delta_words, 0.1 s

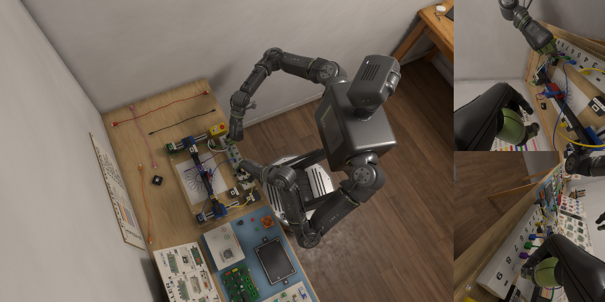R 45 1346 603, -55 81 -19, 41 6 -91, 0, tips 15 40 125, 16 53 126, 6 44 66, -10 41 59, -21 40 53. L 81 1188 376, -60 75 -28, 42 0 -91, 7, tips 15 -31 124, 15 -63 125, 6 -43 74, -10 -40 66, -21 -39 60. Base. Camera 1424, 3 92 38, 100 -3 0

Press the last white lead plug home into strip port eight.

R down 1t501510497i502489496m500500498r499501498l500501499 L right 0 open 1t500500500i500500500m500500500r500501499l500500500 B500500500
